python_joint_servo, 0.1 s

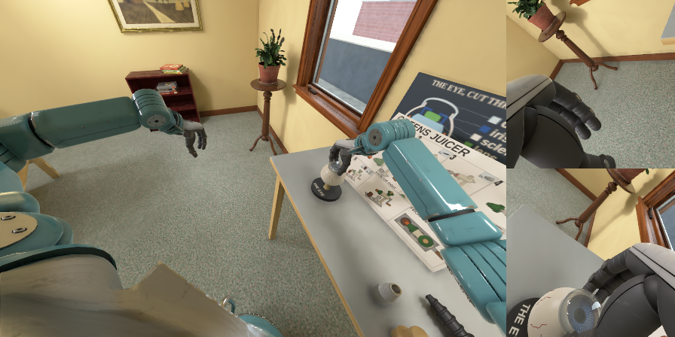R joints 71 3 -48 57 40 -69 9, 648 -22 135, 0 0 -100, 88 48 0, 46, tips 15 13 124, 21 75 125, 3 74 123. L joints 61 86 -58 117 60 -62 48, 457 431 173, 1 1 -100, -98 -19 -1, 32, tips 15 -23 125, 21 -70 125, 4 -70 125. Torso joints 345. Base. Camera 124 38 544, 64 33 -70, 46 -89 0
right.servo_j([1.235, 0.057, -0.839, 0.991, 0.698, -1.198, 0.160])
right.gripper.move(0.046)
right.move_thumb(0.015, 0.013, 0.124)
right.move_index(0.021, 0.075, 0.125)
right.move_middle(0.003, 0.074, 0.123)
left.servo_j([1.070, 1.509, -1.009, 2.046, 1.053, -1.087, 0.838])
left.gripper.move(0.032)
left.move_thumb(0.015, -0.023, 0.125)
left.move_index(0.021, -0.070, 0.125)
left.move_middle(0.004, -0.070, 0.125)
torso.move(0.345)
base.move(0.000, 0.000, 0.000)

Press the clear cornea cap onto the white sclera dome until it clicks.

right.servo_j([1.229, 0.051, -0.842, 0.960, 0.705, -1.198, 0.146])
right.gripper.move(0.031)
right.move_thumb(0.019, 0.053, 0.113)
right.move_index(0.020, 0.051, 0.119)
right.move_middle(0.005, 0.065, 0.122)
left.servo_j([1.074, 1.502, -1.007, 2.039, 1.055, -1.094, 0.833])
left.move_index(0.021, -0.069, 0.125)
torso.move(0.344)
